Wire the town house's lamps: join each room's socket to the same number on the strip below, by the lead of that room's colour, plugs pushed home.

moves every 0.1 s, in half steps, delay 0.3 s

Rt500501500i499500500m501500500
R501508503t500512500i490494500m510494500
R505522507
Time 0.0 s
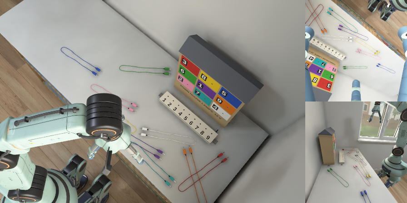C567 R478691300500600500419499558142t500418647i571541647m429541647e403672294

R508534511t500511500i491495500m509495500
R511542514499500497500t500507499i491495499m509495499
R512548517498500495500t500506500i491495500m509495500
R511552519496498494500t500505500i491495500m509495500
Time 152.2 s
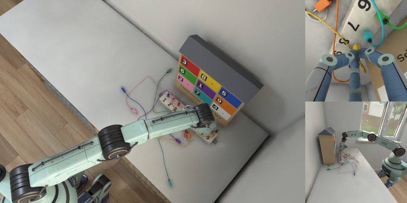C567 R566802346524597510567476570000t500497645i508507647m491502648e469734312

R501506498t500494500i499497497m503502497
R502500501t500487502i506501499m495506499
R502494501t500485501i509503499m493508499
R500492500t500487501i509503500m492508500
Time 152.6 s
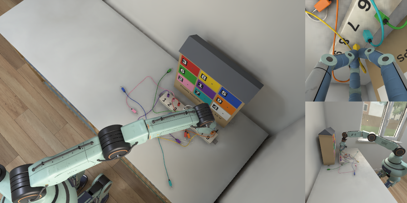C567 R566802346524597510567477570000t500497645i508507647m491502648e469734312

R500494500t500494500
Ri502501500m497501500
Rm499500500
hold
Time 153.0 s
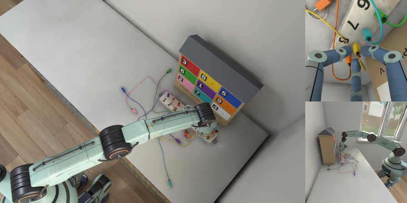C567 R566801346523597509567477570020t500481646i516509646m485509646e470735312

hold
R490470497498500499500
R476438499496498500500
R445430511488490501500
R419442522480480503500
R402460534474474507500
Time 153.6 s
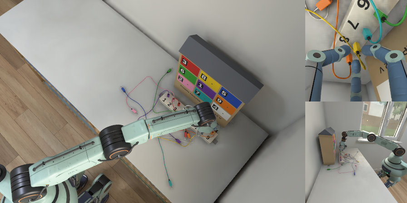C567 R566799346523597509567478571023t500480646i517510646m483510646e469733312

R397478540470468507500
R395490543468464506500
R394496545465460507500
R400500543465458507500
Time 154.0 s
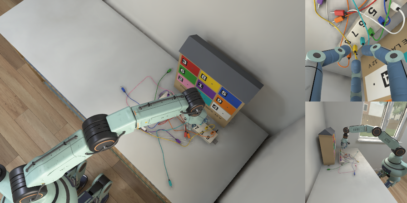C567 R550786350521598499557488581023t500480646i517510646m483510646e458714316

R402504543466458505500
R401506542465456503500
R406508540467454503500
R406512540467454503500
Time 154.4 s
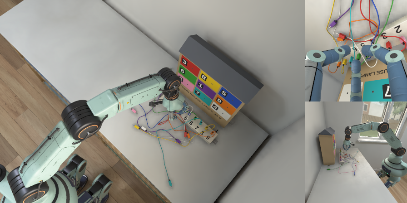C567 R528784359520596481531512594023t500480646i517510646m483510646e444704324

R406514540468454502500
R407516538468454502500
R404518539468452502500
R404522539470452503500
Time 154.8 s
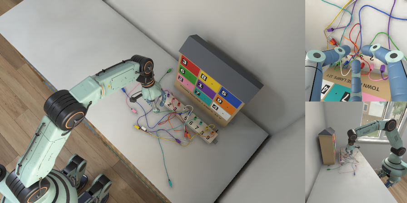C567 R506786367528589465497537593023t500480646i517510646m483510646e432699330

R408528536472454502500
R411540534472456502500
R420550529474462503500
R454556515480478503500
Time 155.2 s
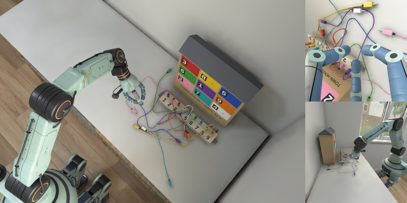C567 R486790376542580458465557574023t500480646i517510646m483510646e421697336

R488556501485492504500
R504534497
R502512496
hold
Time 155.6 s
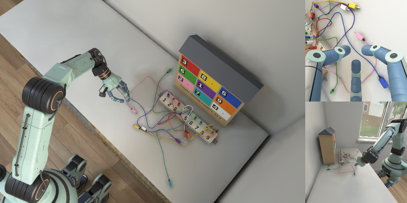C567 R470800381553573456447569550023t500480646i517510646m483510646e414700343

R500500500499500502500
hold
hold
R519518480
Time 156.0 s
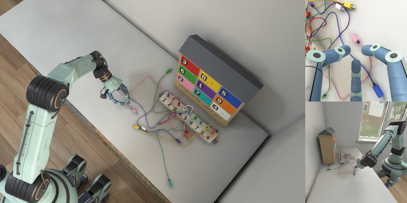C567 R470804380553572454447570548023t500480646i517510646m483510646e415703345

R537536463
R535540466
R522532478
R516522486
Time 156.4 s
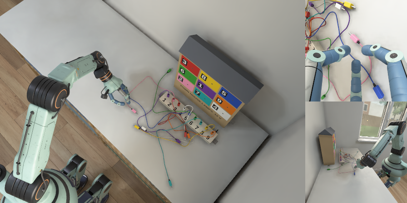C567 R472806379552572454446570547023t500480646i517510646m483510646e416704345

R515514488
R509508491
Ri501501501m500501501
Ri501502502m500502502
